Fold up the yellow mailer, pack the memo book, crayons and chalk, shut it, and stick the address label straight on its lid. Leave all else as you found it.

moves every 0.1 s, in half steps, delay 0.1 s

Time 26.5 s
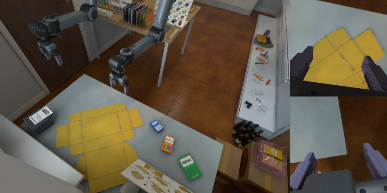C552 R364664446500600500413500550094e411618523 L470685410500600500587500451094e526628482

hold
B500505500
B500518500
B499534500
B498546500
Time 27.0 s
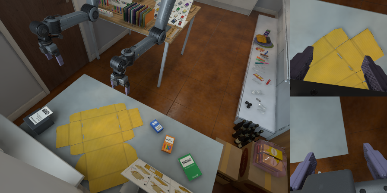C552 R367664444500600500413500550094e413618522 L474685408500600500587500451094e528628480

B498550500
B499547499
B499538499
B500523500
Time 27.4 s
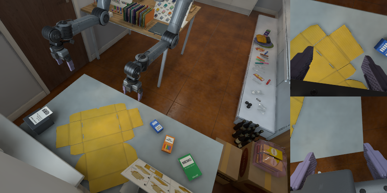C552 R387664434500600500413500550094e432618512 L494685397500600500587500451094e547628470

hold
hold
hold
hold
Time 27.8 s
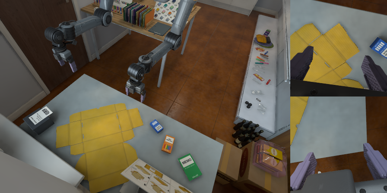C552 R390664432500600500413500550094e437618509 L496685396500600500587500451094e552628467

hold
hold
hold
hold
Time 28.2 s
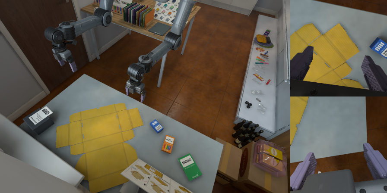C552 R390664432500600500413500550094e437618509 L496685396500600500587500451094e552628468

hold
L497496495498500500500
L489488482492502500500
L477472461483504503500
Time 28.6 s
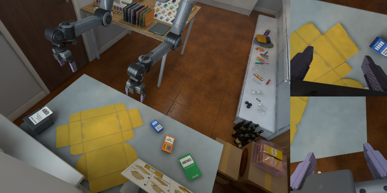C552 R390664432500600500413500550094e437618509 L496684395500600499587499450094e552628467

L460454441475506505500
L446436424466508508500
L433418414457510510500e508480440
L422400409452514515500e514472429
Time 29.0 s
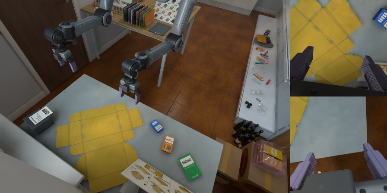C552 R390664432500600500413500550094e437618509 L486673381495597477584492447094e552626460

L411386415449518519500e515464423
L402376426449522523500e516458420
L401374442451526523500e518450416
L406382459457530522500e523440415
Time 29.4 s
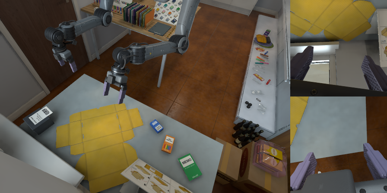C552 R390664432500600500413500550094e437618509 L468651365479583448579483441094e555618443

L417396478463534521500e529430416
L432416495472538519500e536422419
L456444506483538513500e541416424
L484472509493536507500e546414433
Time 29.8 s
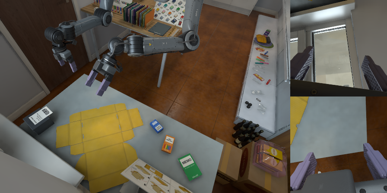C552 R390664432500600500413500550094e437618509 L449626360451559436564475427094e560603424

L511496508502532500500e548412442
L540516506511526494500e550412453
L567528499518518489500e554412462
L589536495523510486500e554418472
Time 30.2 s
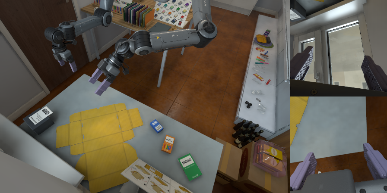C552 R390664432500600500413500550094e437618509 L451626361439560448548476416094e570584411

L603540494528502483500e552428482
L609536493530496483500e549430487
L611532493527492485500e544438492
L605526494525490485500e539450497
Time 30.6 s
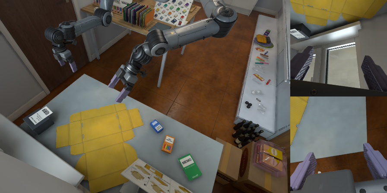C552 R390664432500600500413500550094e437618509 L473633359445574462544487411094e582567407

L590522499523488486500e531460500
L573514500518488489500e528472503
L553510500514492492500e520482504
L533506500509494496500e512488502
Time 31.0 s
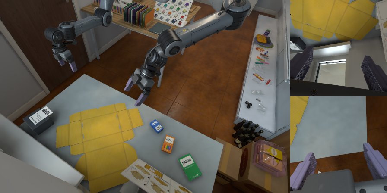C552 R390664432500600500413500550094e437618509 L493638359455585471551497414094e590558407

L512504500e506494501
L502500500
hold
hold
hold
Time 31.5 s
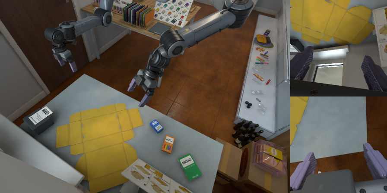C552 R390664432500600500413500550094e437618509 L497639359458587473553500415094e591557407

R499498496
R499494485497500504500
R496486469494500511500
R495478450491500517500
R495470434488498520500
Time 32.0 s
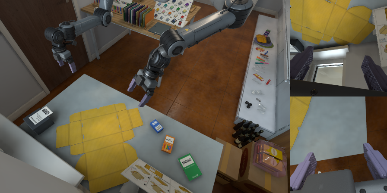C552 R389662429496600498413498550094e436617509 L497639359458587473553500415094e591557407

R498464418483498523500
R500456406479498526500
R506450397474496528500e472470474
R511446390470496527500e468466473
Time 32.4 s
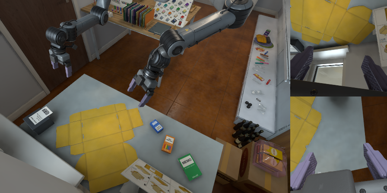C552 R389656414481598488414490550094e432613503 L497639359458587473553500415094e591557407

R516444389466494526500e469462472
R525446391465490524500e471458472
R530450398466488520500e468456473
R530458408467486514500e468454473
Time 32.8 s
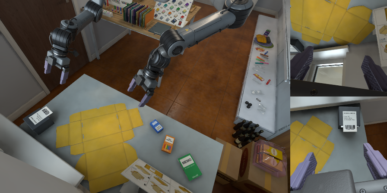C552 R392643387461584463415482549094e425604497 L497639359458587473553500415094e591557407

R528468420469486510500e468452477
R525478434473486505500e467448479
R516488450478486500500e469448484
R503496466484486497500e470448486
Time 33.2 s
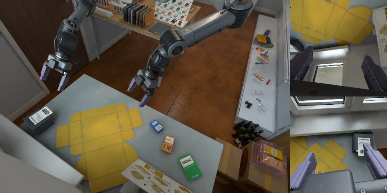C552 R398636371458571444412484545094e418593491 L497639359458587473553500415094e591557407

R490504480489488496500e470450486
R479510492493492493500e471452492
R469512502498496491500e475454493
R462510509502498490500e481460494
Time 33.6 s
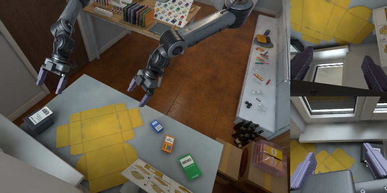C552 R396636364466565432408492538094e412582489 L497639359458587473553500415094e591557407

R457510514504500491500e482460499
R458508518504502491500e484466497
R460504519503504493500e486470499
R464502517503504494500e488476500
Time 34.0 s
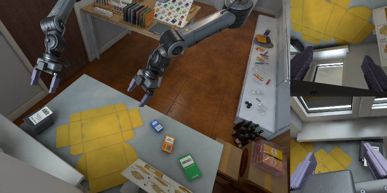C552 R387638367471568433408498538094e408573488 L497639359458587473553500415094e591557407

R475500511503504496500e494484499
R484500507e498494500
R493500503e498496500
hold
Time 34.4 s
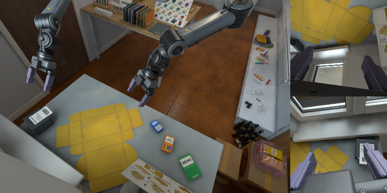C552 R382638369471570435409500540094e406570488 L497639359458587473553500415094e591557407

R500500500500500498500
hold
R502500500500500500460 L500500500500500500460
R502500500500500500460 L500500500500500500460
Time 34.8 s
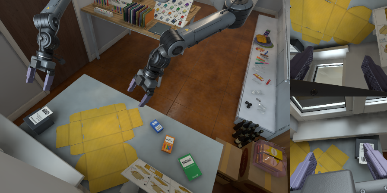C552 R381638370472571435409500541094e406569488 L497639359458587473553500415094e591557407

R500500500500500500460 L500500500500500500460
L500500500500500500460
R500500500500500500460 L500500500500500500460
R500500500500500500460 L500500500500500500460
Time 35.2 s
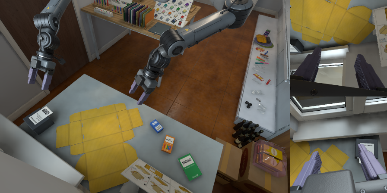C552 R381638370471571435409500541067e406569488 L497639359458587473553500415058e591557407

R500500500500500500460 L500500500500500500460
R500500500500500500461 L500500500500500500471
hold
hold
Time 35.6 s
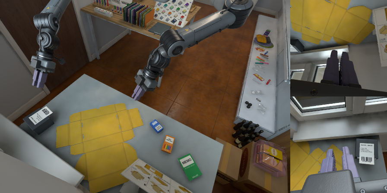C552 R381638370471571435409500541010e406569488 L497639359458587473553500415001e591557407

hold
hold
R500504500 L500504500
R500510500e502510498 L500510500e500508500
R500518500e500518498 L500518500e500518500
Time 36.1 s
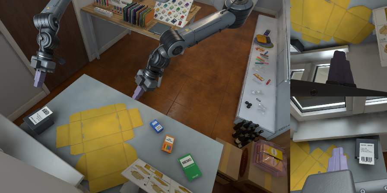C552 R381638370471571435409500541000e406570488 L497639359458587473553500415000e591557407

R500526500e500526500 L500526500e500526500
R502532500e500532500 L500532500e500532500
R502538500e502536498 L500538500e500536500
R500544500e505540497 L500544500e498538500
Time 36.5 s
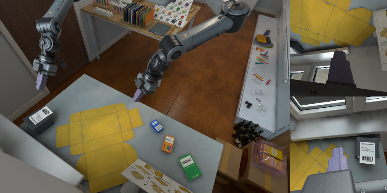C552 R381644370471571435409500541000e406575488 L497645359458587473553500415000e591562407

R500542500e502538498 L500540500e500538500
R500536500e500536500 L500536500e500536500
R500530500e498534500 L500532500e500534500
R498534500e500534500 L498534500e500534500
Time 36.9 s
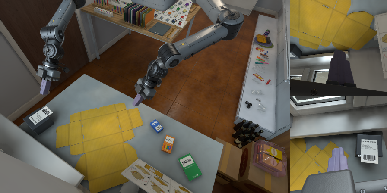C552 R381653370472571435409500541000e407583488 L497654359458587473553500415000e591571407

R500534500e500536498 L500534502e500534500
R500534500e500534500 L500534500e502534500
R500534500e500534500 L500534500e500534500
R500534500e500534500 L500534500e500534500
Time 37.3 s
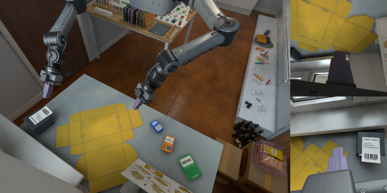C552 R381660370472571435409500541000e407591488 L497660359458587473553500415000e591578407

R500534500e500534498 L500534500e500534500
R500536500e500536498 L500536500e500536500
R500534500e498536500 L500534500e500536500
R500538500e500538500 L500538500e500538500
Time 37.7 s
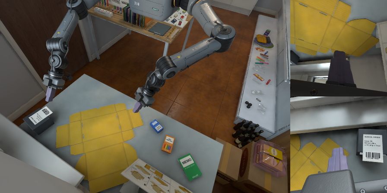C552 R381668370471571435409500541000e407599487 L497668359458587473553500415000e591586407

R500538500e500538500 L500540500e500538500
R502538500e500538500 L500538500e500538500
R500534500e500536500 L500534500e502536500
R498534500e500536500 L500534500e500534500
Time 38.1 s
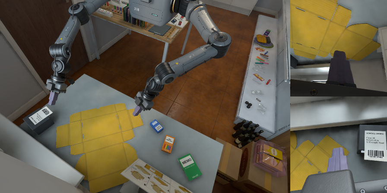C552 R381677370471571435409500541000e407607487 L497678359458587473553500415000e591595407

R500536500e500536498 L500536500e500536500
R502536500e500536500 L500534500e500536500
R500534500e500534500 L500534500e500534500
R498532500e498532500 L500532500e500532500
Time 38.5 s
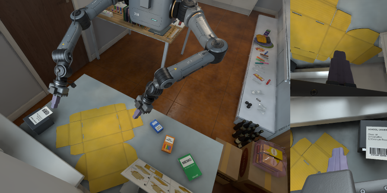C552 R382685370472571435409500541000e407615488 L497685359458587473553500415000e591602407

R500536500e500536500 L500536500e500536500
R500534500e500536500 L500534500e502536500
R500538500e500536498 L500538500e500536500
R500538500e500540500 L500540500e500538500
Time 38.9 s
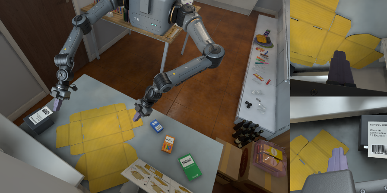C552 R381692370471571435409500541000e407623488 L497693359458587473553500415000e591610407

R500536500e500538500 L500536500e500536500
R500536500e500536500 L500534500e500536500
R500536500e500536500 L500536500e502538500
R500536500e500534500 L500536500e500536500
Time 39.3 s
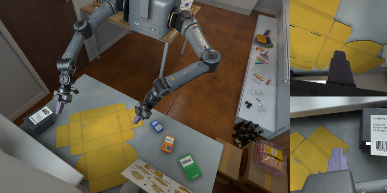C552 R381700370471571435409500541000e407631487 L497700359458587473553500415000e591618407

R500536500e500536500 L500536500e500534500
R500536500e500538500 L500536500e500536500
R500534500e500534500 L500534500e502534500
R500534500e500534500 L500534500e500534500
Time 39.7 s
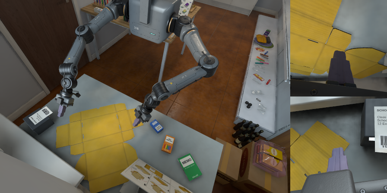C552 R381709370472571435409500541000e407639488 L497709359458587473553500415000e591626407

R500534500e498534500 L500534500e500534500
R500528500e496532501 L500528500e502534500
R500518500e496526501 L500520500e502526500
R500510500e498514502 L500510500e502514498
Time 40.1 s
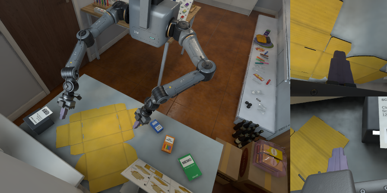C552 R381716370471571435409500541000e407647488 L497717359458587473553500415000e591634407

hold
L500502498
R500502500
hold
